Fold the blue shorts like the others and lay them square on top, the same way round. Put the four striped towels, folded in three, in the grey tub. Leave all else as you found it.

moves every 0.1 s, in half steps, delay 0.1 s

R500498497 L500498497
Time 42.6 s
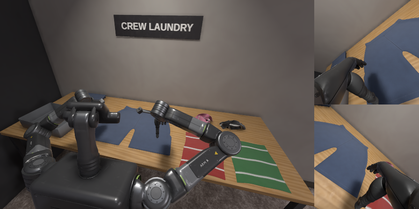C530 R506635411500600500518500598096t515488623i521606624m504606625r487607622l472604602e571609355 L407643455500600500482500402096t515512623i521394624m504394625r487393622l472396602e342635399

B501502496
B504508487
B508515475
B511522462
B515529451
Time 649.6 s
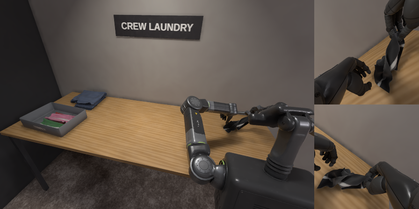C530 R677653465486597519509482598000t515548620i519557625m504555624r487551622l472554609e715618360 L638663470512598513469516406023t512472624i525434626m504435626r488434622l472432609e550602418

L510524485494486500500t501505500i498496499m500496499r500496500l500496500e530504499
L513524485494484500500t501502500
L517526486494480500500t501504500i499496500m500496500r500496500l500496500
L518524489496478502500i498497500m500496500r500496500l500496500
L518522489496478502500
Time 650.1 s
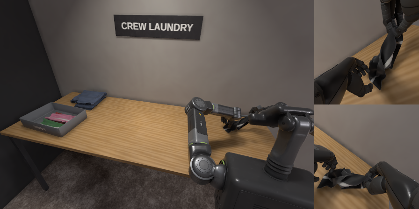C530 R677653465486597519509482598000t515548620i519557625m504555624r487551622l472554609e715618360 L642670467511599509482511402034t514477624i522429625m504429625r488429622l472427609e557603418

L514516491497482500500t500502500i499498500r500498500l500498500
L509512492497486500500
L505506494500490500500
hold
hold
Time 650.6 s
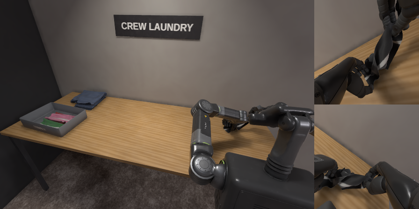C530 R677653465486597519509482598000t515548620i519557625m504555624r487551622l472554609e715618360 L645674465509599508497509400040t515480624i521426625m504426625r487425622l472423609e565606418

hold
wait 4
L496500499
L496504499
L498508499
L498510499
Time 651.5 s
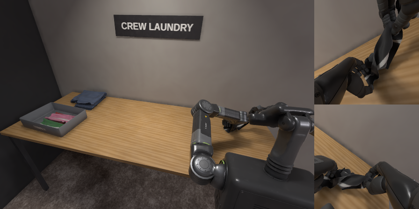C530 R677653465486597519509482598000t515548620i519557625m504555624r487551622l472554609e715618360 L645675465509599509498509400040t515480624i521426625m504426625r487425622l472423609e565606418

L498514499
L498516499
L498516499
L498512499
L497508497e506502500
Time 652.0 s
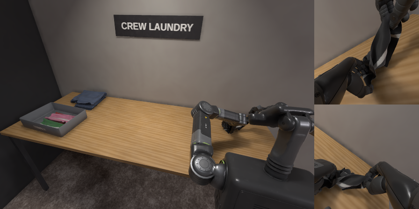C530 R677653465486597519509482598000t515548620i519557625m504555624r487551622l472554609e715618360 L645679465509599509498509400040t515480624i521426625m504426625r487425622l472423609e566609418

L497506497t500498500i500502500m500502500r500502500l500502500
L497506500t501494500i500503500m500501500r500506500l500506500
L497506503t501487498i500507499m500503499
L498506506503500500500t502476494i500512497m500506498
L498506506504500501500t503469490i500515496m501509498r500503500l500502500
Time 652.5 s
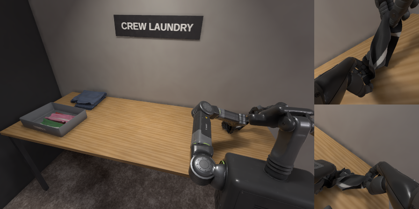C530 R677653465486597519509482598000t515548620i519557625m504555624r487551622l472554609e715618360 L645680465509599508498509400029t515473623i521431625m504428624r487431622l472429609e566609418

L499500504506500500500t502476491i500513496m501509498r500504500l500503500
L497498500t501488496i500509498r500504500l500505500e500510503
L497498500506500500500t502494499m500505500r500505500l500505500e497512503
L497498503r500505500l501505500
L499498504504500501500t501495499i499509498m500504500r500504500l501504500
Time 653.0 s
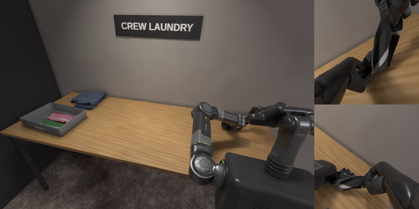C530 R677652465486597519509482598000t515548620i519557625m504555624r487551622l472554609e715618360 L645681467509599513498513401000t516454618i521439624m505437623r487437622l472434609e566610419

L499498504506500500500m500504500r500504500l500504500
Lt501494498m500504499l500503500
L497498503504500498500t502490496i499512496m500505499r500503500l500503500
L497500503506500500500t502487494i499513495m500506498
L497500503506500500500t503485493i499515495m500507498e500512503
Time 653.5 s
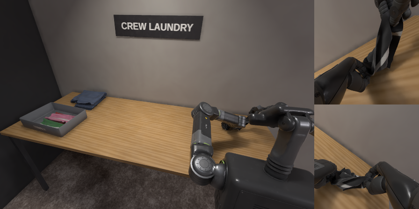C530 R677653465486597519509482598000t515548620i519557625m504555624r487551622l472554609e715618360 L645681468509598517498517401000t516454619i521439624m504440624r487442622l473440609e566611419

L497500503506500500500t503482492i500517494m500507498r500501500l500501500e499516504
L499500504t503482491r500501500l500501500
L497500503504500501500t503481490i499518493m500508497r500502500l500502500
L497500500506500500500t503481490i498519493r500502500l500503500
Lm501508497r500502500
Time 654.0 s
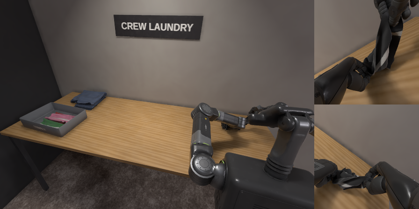C530 R677653465486597519509482598000t515548620i519557625m504555624r487551622l472554609e715618360 L645681469509597521498521402000t516453620i521439625m504442624r488444622l472442609e566612419

Lt503480490i499520492
Lr500501500
Lt503479489i498520492m500508497r500501500l500501500
Li498521492r500501500
Lr500501500
Lt503479489r500501500l500501500
Li498522491m501508496r500501500
L498502499t502478488r500501500l500501500
hold
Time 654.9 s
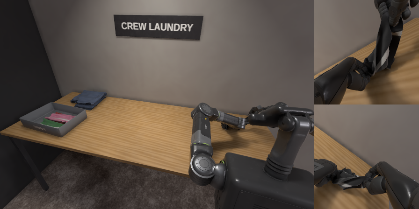C530 R677653465486597519509482598000t515548620i519557625m504555624r487551622l472554609e715618360 L645680469510597522498523403000t517453620i524439626m504445624r488447622l472445609e566612419

Lt503480489i494519492m500508497r500501500l500501500
hold
hold
L496496499500502500500m501509496r500501500l500501500
L493488499500506500500
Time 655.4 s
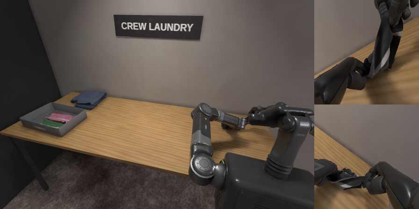C530 R677653465486597519509482598000t515548620i519557625m504555624r487551622l472554609e715618360 L645680469510597522498523403000t515449619i526444625m503444625r488448622l472447609e566612419

L490478499498510499500
R497494497 L489468501500512497500
R495492496 L487460502500514497500
R495492496 L483454504501516498500
R497490495501500498500 L482452503500518497500e460472497
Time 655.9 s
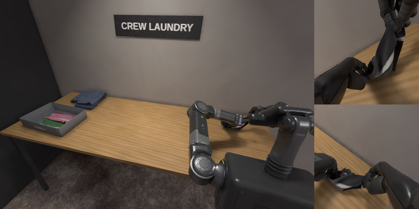C530 R677652465486597519509482598000t515548620i519557625m504555624r487551622l472554609e715618360 L643674470513597521488522403000t515449619i525444625m503444625r488449622l472447609e560609420

R497488495 L480452501498520499500
R497486492501502498500 L480452501500520500500
R495484490504502498500 L480454501500520500500
R494482489 L482454500500518500500
R494480489503500497500 L484454497500514500500
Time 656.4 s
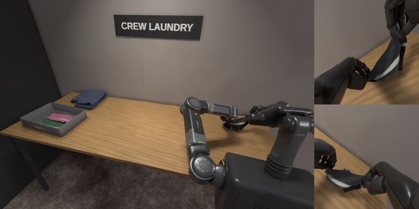C530 R676649464487597521509480598000t515548620i519557625m504555624r487551622l472554609e715616359 L639662471517597518471522407000t515449619i525444625m503444625r488449622l472447609e549603419

R495478488503500497500 L486452495500510500500
R495478488 L486452495500508500500e479478490
R493478486501502498500 L487452494502508501500e485476490
R492474485503502497500 L487452494503508500500e484480491
R490474484504502498500 L488454492503508500500
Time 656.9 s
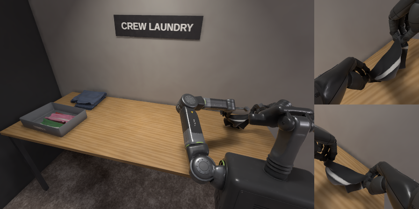C530 R675644461489597523510478597000t515548620i519557625m504555624r487551622l472554609e716614358 L635650470518597517463523410000t515449619i525444625m503444625r488449622l472447609e542597417

R489470482504502498500 L488450492i494517493
R489472480501504498500 L489452491502504501500
R490468481503504497500 L491452489503504500500i496518492
R492472482 L491458489t506481490m502510496r500501500
R493476483501502498500 L492464491501502498500
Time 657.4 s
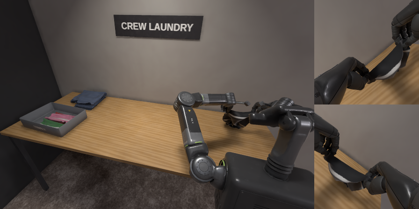C530 R672637457492596526512475596000t515548620i519557625m504555624r487551622l472554609e717610355 L633638468519596519459525412000t514449619i523444625m503443625r488449622l472447609e538593414

R493480486 L495472493m501511495l500501500
R495484490501502498500 L498480493t504481489e501488493
R495490493
L498494496502500501500r500501500
Li494516493
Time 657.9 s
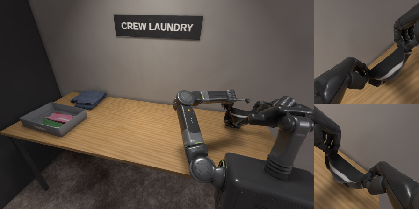C530 R671634454493596527513474596000t515548621i519557625m504555624r487551622l472554609e717608354 L632634467519596519459525413000t514448619i525446625m503443626r488450622l472448609e536590412

R498498499
L498498499i496517492
hold
Li500519492m503512494
hold
hold
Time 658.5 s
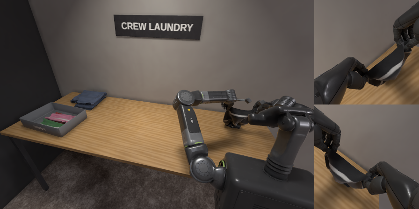C530 R671633455493596527513474596000t515548620i519557625m504555624r487551622l472554609e717608354 L632633467519596519458526413000t511447619i520445625m502443626r488451622l472448609e536590412

hold
Lm502513494
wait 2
Ll500501500
R498494499 L498496499t508481489
R498488496 L497488497501500498500
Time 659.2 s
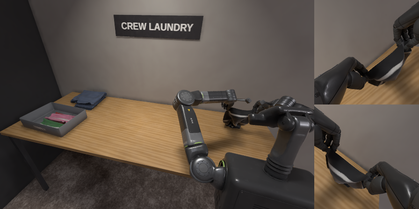C530 R671633455493596527513474596000t515548620i519557625m504555624r487551622l472554609e717608354 L632633467519596519458526413000t510448619i519445625m503441627r488451622l472449609e536590412

R498478496 L497478497
R497470495503500500500 L495470496
R495462493504500498500 L495464493501500498500
R495458490 L492456491
R494452489501500498500 L491452489503500500500
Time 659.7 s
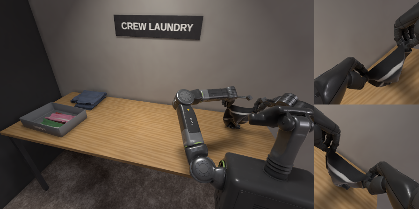C530 R671627454494596528512473595000t515548621i519557625m504555624r487551622l472554609e717606354 L631627466520596520459527413000t510448619i519445625m503441627r488451622l472449609e535588411

R492452488503500497500 L489452488504500498500
R491452486 L489452488e491482486
R490454484 L488454487503500500500
R490454484503502500500 L488456484503500500500
R487456481504502498500 L486456483
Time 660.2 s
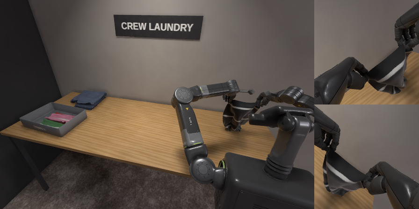C530 R669615451495595530512471595000t515548621i519557625m504555624r487551622l472554609e715601353 L629615463520595523459529414000t510448619i519445625m503441628r488451622l472449609e533584408

R484458478 L483458480503500500500
R483458474501500498500 L481458476
R481460473501502498500 L481460473503502500500
R480462472503502497500e492474491 L478460473
R480464472 L480464472503500500500
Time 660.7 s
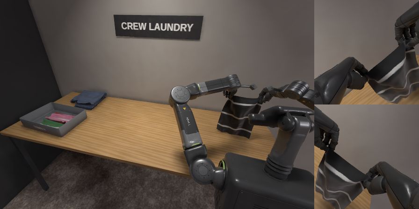C530 R665605445497595532513469594000t515548621i519557625m504555624r487551622l472554609e714595351 L625605458521595524458531415000t510448619i519445625m503441628r488451622l472449609e529581405

R481468473501502498500 L481470473
R484476476 L484476478e486488485
R489484482 L489482485502502501500
R492488488 L494488489
L495494493
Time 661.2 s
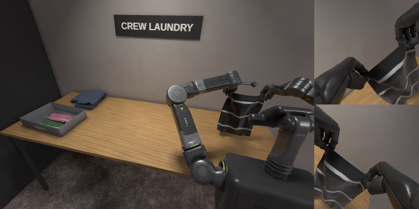C530 R661599440498594533514468594000t515548621i519557625m504555624r487551622l472554609e712591349 L621599453521594526458532415000t510448619i519445625m503441628r488451622l472449609e525578401

hold
hold
R500496497
hold
hold
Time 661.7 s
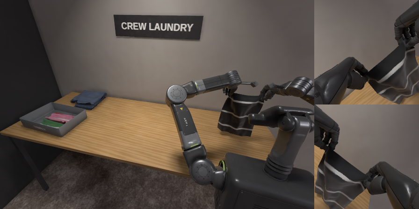C530 R661598439498595533513468594000t515548621i519557625m504555624r487551622l472554609e712590349 L620598453520594526458532415000t510448619i519445625m503441628r488451622l472449609e524578401

L500498497
L503498497
hold
hold
hold
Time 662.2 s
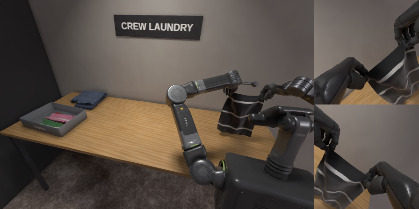C530 R661598439498595533513468594000t515548621i519557625m504555624r487551622l472554609e712590349 L621598452520594526458532415000t510448619i519445625m503441628r488451622l472449609e524578401

hold
hold
hold
hold
hold
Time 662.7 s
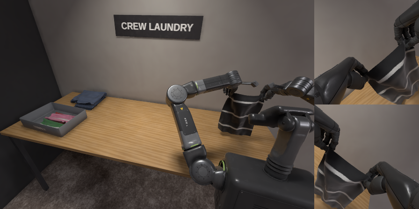C530 R661598439498595533514468594000t515548621i519557625m504555624r487551622l472554609e712590349 L621598452520594526458532415000t510448619i519445625m503441628r488451622l472449609e524578401

hold
hold
hold
hold
hold
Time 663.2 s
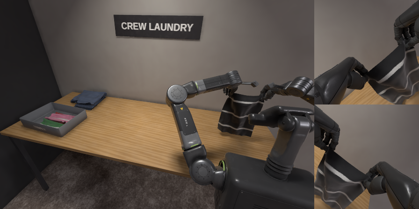C530 R661598439498595533514468594000t515548621i519557625m504555624r487551622l472554609e712590349 L621598452520594526458532415000t510448619i519445625m503441628r488451622l472449609e524578401

hold
hold
hold
hold
hold
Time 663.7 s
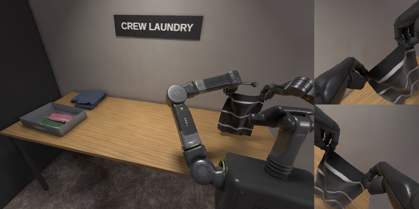C530 R661598439498595533514468594000t515548621i519557625m504555624r487551622l472554609e712590349 L621598452520594526458532415000t510448619i519445625m503441628r488451622l472449609e524578401

hold
hold
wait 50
L498496496
R496496489 L495494488
R493494478 L493492478
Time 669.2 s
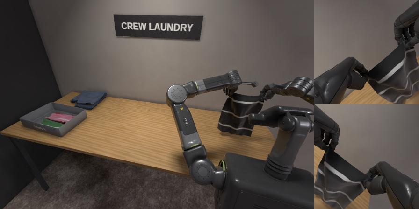C530 R661598439498595533514468594000t515548621i519557625m504555624r487551622l472554609e712590349 L621598452520594526458532415000t510448619i519445625m503441628r488451622l472449609e524578401

R486490464 L488490465
R483488453 L484490454
R479488442500502500500 L482490442
R476490434 L480490432500502500500
R475494431 L477492429e474506490
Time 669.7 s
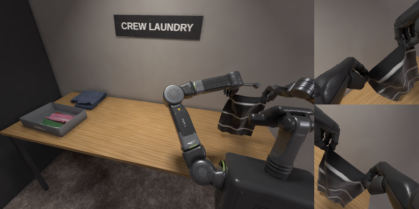C530 R658597430498594533514468594000t515548621i519557625m504555624r487551622l472554609e714588345 L617597443521594526458533415000t510448619i519445625m503441628r488451622l472449609e520576398

R475496431500500500500 L477496429e476514500
R475498431 L477500432e480514501
R477500426 L477502429e480508496
R475512425 L476510424e482512500
R478520431 L478518431e483512501
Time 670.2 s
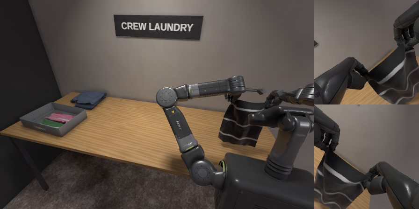C530 R651596412498594533515467593000t515548621i519557625m504555624r487551622l472554609e716586339 L611596425521594526457533416000t510448619i519445625m503441628r488451622l472449609e513579396

R487532460 L489532461
R498542496 L500544494
R509550529e509520508 L510552528
R516552546 L515552547
R518548553 L515548553497500500500
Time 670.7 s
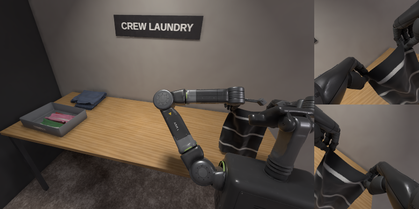C530 R649606405498594533514468593000t515548621i519557625m504555624r487551622l472554609e718588337 L609606418521594526457533416000t510448619i519445625m503441628r488451622l472449609e512583398

R516542554499500502500 L516542554
R518536555497500500500 L518536555499500502500e513518522
R518532558497500500500 L518532558499500502500e517516520
R520532560497500500500 L520532560496500502500e518518521
R520534560497502500500 L520536560496500502500e520522523
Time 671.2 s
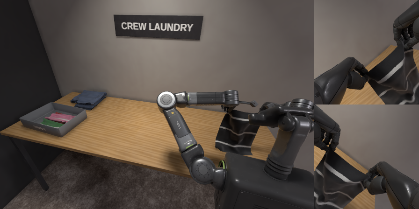C530 R654617420498595531514470594000t515548621i519557625m504555624r487551622l472554609e719594342 L614617433520595524457530415000t510448619i519445625m503441628r488451622l472449609e515588405

R520536560497502500500 L520536560497500500500
R517538557497500500500 L518538555497500500500
R516538554496500502500 L516538554496500502500
R518540553496500502500 L518540553497500503500
R518542553496500502500 L516542554496500502500
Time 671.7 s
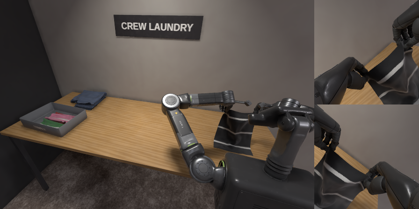C530 R659627436497596527515474595000t515548621i519557625m504555624r487551622l472554609e718601350 L619627449518596519456526414000t510448619i519445625m503441628r488451622l472449609e521595410

R518544553496500499500 L518544553496500502500e527520518
R516544551496500499500 L516544551496500502500
R515544550496500502500 L516544549496500502500
R515546550496500502500 L515544550496500502500
R516546551494500500500e481516528 L516546551495500503500
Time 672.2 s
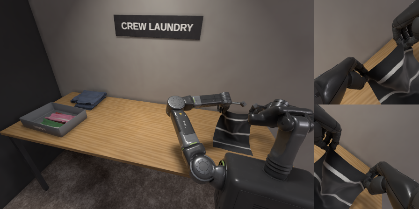C530 R664639450496598522515479597000t515548621i519558625m504555624r487551622l472554609e715607357 L624639463516598515455521413000t510448619i519445625m503441628r488451622l472449609e528600415

R515546550494500500500e477520533 L516548551495498503500
R516546549494502500500e477526533 L515548547495498503500
R516550549493502502500e475526531 L515550547495500503500
R516550549493500502500e472524532 L516548549495500503500
R513548546493500502500m501493497e470532535 L516548546495500503500
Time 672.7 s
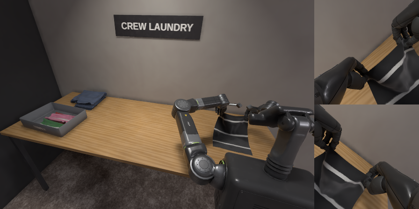C530 R668653463496599515516486598000t515548620i519558625m504555624r487551622l472554609e709613365 L628653476512599509455514412000t510448619i519445625m503441628r488451622l472449609e537608420

R514550544494500500500e467534535 L514550544495500503500
R513552543494500500500 L513552543495500503500
R513550540493500502500 L513552540493500502500
R511550533493500502500 L511550533493500502500
R509540526494500500500 L509542526496500502500
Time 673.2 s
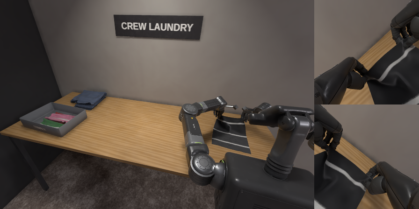C530 R672667475494599508515493599000t515548620i519558625m505555624r487551622l472554609e701620373 L632667488510600503454507411000t510448619i518445625m503441628r488451622l472449609e549617422

R505530518 L507530517497500503500
R502520510498502499500 L505518510
R502508504 L502508504
R500500500500500500500
hold
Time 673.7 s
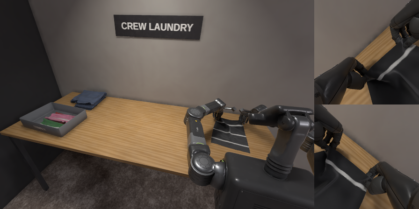C530 R674675480494600504516497599000t515548620i519558625m505555624r487551622l472554609e695625377 L634675493508600500454503411000t510448619i518445625m503441628r488451622l472449609e556622422

L498498496500498500500
hold
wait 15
R500498497 L498498499
R500500497m500493497 L498500499t509481490
R500502497t503515493i501485495m500495498r500502500l500501500 Lt508489495i501514494m501512494r500498500l500498500
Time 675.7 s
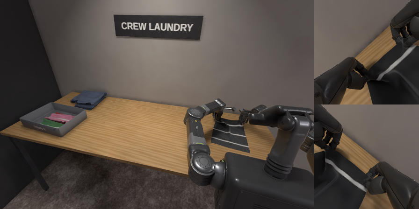C530 R674675480494600505516496599000t515548620i519558625m505555624r487551622l472554609e695625377 L634675493508600500455503411000t510448619i518445625m503441628r488451622l472449609e556622422

R500502497t501499500i502494498m500501500r500506500l500505500 L498500499502500501500t506504502i502505498m501506496r500494500l500495500
R501500496500500497500t500487504i502501500m500504501r500508500l500507500 L497500497t505517505i502496499m501500497r500493500l500492500
R501500496t499486504r500506500l500506500 L497500497t505517506i501498500m501503497r500494500l500495500
R503498497t500483503i500505500m500507501r500507500l500507500 L497500497502500501500t506524506i500492500m501498497r500492500l500494500
Rt500493501i500502500m500502500r500502500l500503500 L497498497500500503500t503512502i500495500m501498499r500495500l500494500
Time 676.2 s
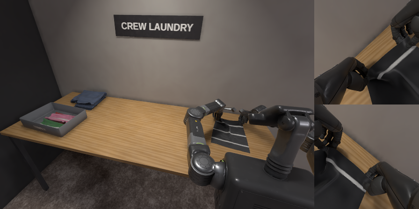C530 R674675480495600504515496599005t515539624i521558625m504558625r487559622l472560609e695625377 L633675493507600500455504411003t514459623i521443625m504441625r488444622l472442609e556623422

R501496496500500497500t500494500i500506500m500505500r500506500l500506500 L497496497t500508500i500493500m500493500r500492500l500493500
R501494496t500499500i500502500m500501500r500502500l500502500 L497494497502500501500t499500500i500498501m500497501r500497500
R501490496t500495500i500506500m500506500r500506500l500506500 L497490497t499503500i500494501m500494501r500493500l500493500
R501488496t500499500i500502500m500502500r500502500l500502500 L495486496502500501500t499501500i500497500m500497501r500497500l500496500
R500484494500502497500t500494500i500506500m500507500r500506500l500506500 L495484496t500505500i500494500m500494500r500494500l500493500
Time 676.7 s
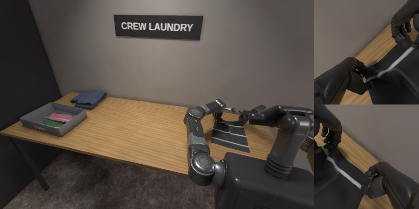C530 R675675480496600504515496599020t515529625i521564625m504564625r487565622l472567609e695625377 L633675493506600501455504411022t515472625i521435626m504435625r488435622l472434609e556622422

R499478492t500499500i500502500m500502500r500502500l500502500 L495478493502500501500t500501500i500499500m500499500r500499500l500499500
R495458482501502498500t500494500i500506500m500506500r500505500l500506500 L490458484502500501500t500505500i500495500m500495500r500495500l500495500e486474498
R489440470503502497500t500498500i500501500m500501500r500501500l500502500 L485440471503500503500t500501500i500499500m500499500r500499500l500499500e474458496
R484444457503504497500t500495500i500504500m500504500r500504500l500504500 L480444459504502501500t500505500i500496500m500496500r500496500l500495500e463458497
R482462450503504497500 L477462453504502501500r500497500
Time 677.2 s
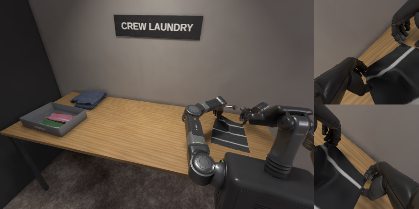C530 R674667477498600505517495598033t515523625i521571625m504571625r487571622l472573609e698620375 L631667491504600503455504411033t515477625i521429626m504429626r487429622l472427609e552616422

R479484448 L472484449502502501500
R475492446501502498500 L474494448502502501500
R470498440501504498500 L474498445
R467498434501504498500 L472498441501504498500
R464500432500504500500 L469498436501504498500
